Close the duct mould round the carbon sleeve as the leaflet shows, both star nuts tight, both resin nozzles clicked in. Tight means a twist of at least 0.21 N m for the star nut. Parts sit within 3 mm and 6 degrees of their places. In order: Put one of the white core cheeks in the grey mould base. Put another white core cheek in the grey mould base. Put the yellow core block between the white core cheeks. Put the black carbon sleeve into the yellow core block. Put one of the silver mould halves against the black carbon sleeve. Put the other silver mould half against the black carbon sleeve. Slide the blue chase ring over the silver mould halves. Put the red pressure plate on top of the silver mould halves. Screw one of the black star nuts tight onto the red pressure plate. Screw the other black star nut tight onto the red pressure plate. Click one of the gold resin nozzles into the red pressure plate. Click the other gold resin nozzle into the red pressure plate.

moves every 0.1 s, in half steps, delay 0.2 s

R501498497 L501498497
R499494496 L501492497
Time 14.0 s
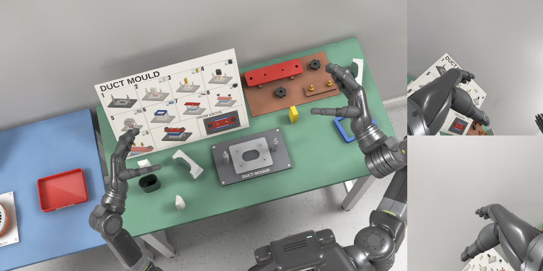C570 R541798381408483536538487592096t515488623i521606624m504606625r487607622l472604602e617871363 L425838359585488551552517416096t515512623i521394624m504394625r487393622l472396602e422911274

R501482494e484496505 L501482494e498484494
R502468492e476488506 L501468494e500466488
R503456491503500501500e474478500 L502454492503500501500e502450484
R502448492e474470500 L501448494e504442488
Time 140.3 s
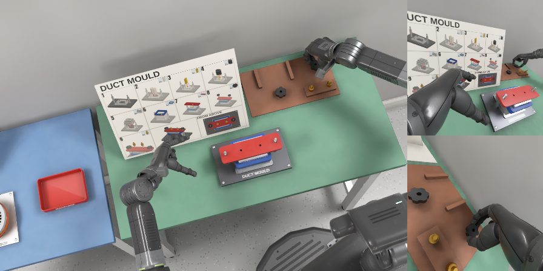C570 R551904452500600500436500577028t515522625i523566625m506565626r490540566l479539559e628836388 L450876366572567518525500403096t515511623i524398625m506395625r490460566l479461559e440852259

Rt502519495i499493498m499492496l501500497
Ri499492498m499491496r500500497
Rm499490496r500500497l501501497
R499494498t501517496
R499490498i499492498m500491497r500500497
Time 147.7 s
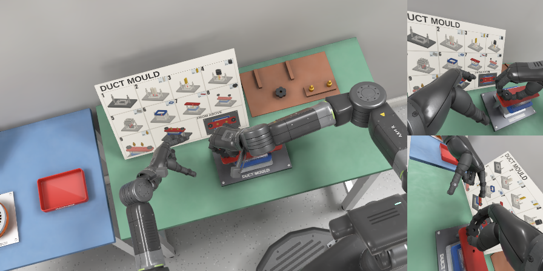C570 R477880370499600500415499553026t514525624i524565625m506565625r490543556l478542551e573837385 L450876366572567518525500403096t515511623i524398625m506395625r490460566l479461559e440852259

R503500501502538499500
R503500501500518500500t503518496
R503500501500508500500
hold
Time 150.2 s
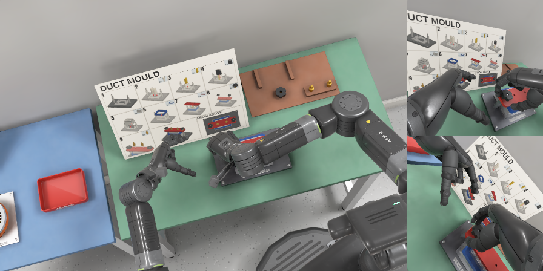C570 R475880366499600501436499577037t517521624i524571625m507575626r490543556l478542551e564838381 L449876366572567518525500403096t515511623i524398625m506395625r490460566l479461559e440852259

R508500538i498495499m499496498r500500502l500500502
R477500541500496500500i498493499m500499499
R467498519500494500500t499500500r500500502
R480498491500494500500i500500501r500500502l500500502
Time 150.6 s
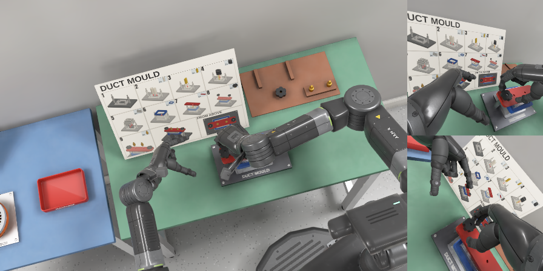C570 R481880372500600500433500574038t516521624i524574625m506572625r490540560l478541554e571838384 L450876366572567518525500403096t515511623i524398625m506395625r490460566l479461559e440852259

R486496475501494502500m500501501
R483496473501494502500t505503501r500500502
R475496480t506504501l501499501
R475498487500496500500t507507501
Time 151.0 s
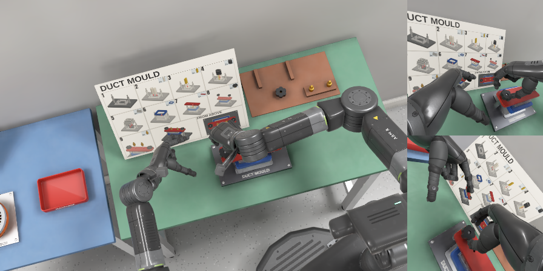C570 R476880373500600500430500572040t510517624i523572626m506572625r490541562l478541556e568838383 L450876366572567518524500403096t515511623i524398625m506395625r490460566l479461559e440852259

R498498475501496502500t507509500e494496499
R528498463501494502500t505510499
R545498478501494502500t502506499
R541498509498494501500t498500500r500500501l500500501
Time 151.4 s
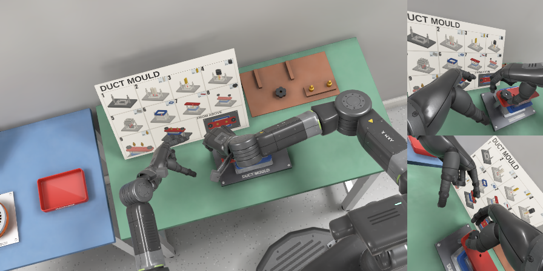C570 R472880369500600500428500569040t516518625i523572626m506573626r490541563l479540557e564838381 L450876366572567518525500403096t515511623i524398625m506395625r490460566l479461559e440853259

R538498533499496498500t497497500r500500502
R531498537499496498500t497497500i500500499m499494498
R502500539500496500500i499496499l500499501
R471500536500494500500i499495499m500499500
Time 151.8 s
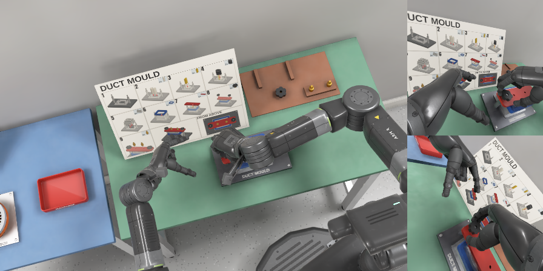C570 R479880369499600500425499566038t517523625i524576626m507576626r490541564l479540558e571838384 L450876366572567518525500403096t515511623i524398625m506395625r490460566l479461559e440853259

R467498515500494500500
R482496488500494500500
R490496473i500501500e488494496
R486496471500494500500t505503500i500501500
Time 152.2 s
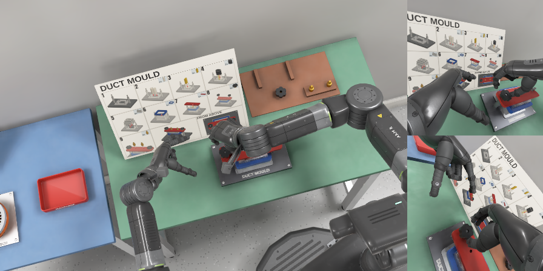C570 R476880375500600500423500563039t513518625i523572625m506572625r490541565l478539559e571837385 L450875366572567518524500403096t515511623i524398625m506395625r490460566l479461559e440853259

R477496479501494502500t506504500
R476498482501494502500t507507500
R503498475498496501500t506509499
R533498467498496501500t504511499
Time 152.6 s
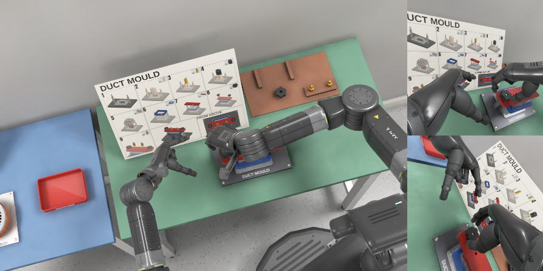C570 R474880371500600500420500560043t512515625i523573625m506573626r490541565l478539559e568836383 L450875366572567518524500403096t515511623i524398625m506395625r490460566l479461559e440852259

R545498485500496500500t501506499
R539498513500494500500t498500500l501500501
R535498535500494500500t497497500
R528500539500494500500m499495498
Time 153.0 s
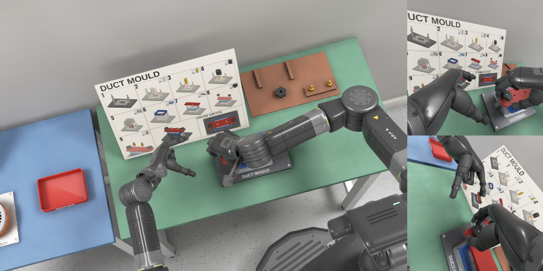C570 R476880366499600500418499557035t518524624i523573625m507575626r490541565l478539559e570838384 L449876366572567518525500403096t515511623i524398625m506395625r490460566l479461559e440853259

R496500538i499496499m499496498
R466500532500496500500i499494499m500499499
R464496511500494500500i500496500m500500501e471488492
R484496486500494500500i500499501m500501501
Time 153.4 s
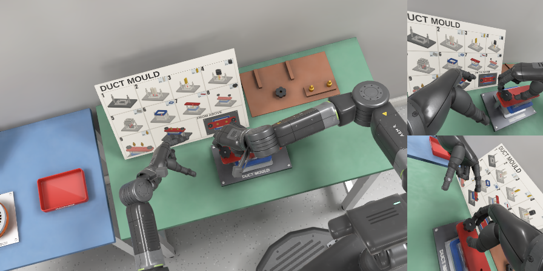C570 R480880373499600500416499554037t515521624i524575625m506572625r490541565l479539559e576837387 L450875366572567518525500403096t515511623i524398625m506395625r490460566l479461559e440852259

R494496473500494500500
R490498466500494500500t504504500i500501500
R480498473501494502500t506505501
R479498478499496503500
